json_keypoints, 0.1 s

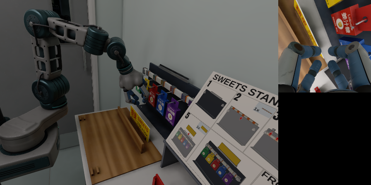R 537 -56 1060, 45 0 -89, 33 -93 17, 28, tips 0 -23 157, 24 0 157, 0 24 156, -23 0 157. Base. Camera 223 -620 1400, 43 79 -43, 89 -45 7
{"arm": {"points": [482.9, -55.9, 1167.4, 529.4, -33.6, 1056.4, 545.5, -78.2, 1064.6], "thumb": [0.0, -23.3, 156.8], "index": [23.7, 0.0, 156.5], "middle": [0.0, 23.8, 156.4], "ring": [-23.0, 0.0, 156.7]}, "base": [0.0, 0.0, 0.000]}

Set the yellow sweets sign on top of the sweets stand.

{"arm": {"points": [496.4, -31.8, 1120.9, 535.1, -11.9, 1006.3, 559.5, -53.9, 1018.2], "thumb": [0.0, -24.8, 158.1], "index": [24.1, 0.0, 157.8], "middle": [0.0, 24.2, 157.6], "ring": [-24.7, 0.0, 157.9]}}
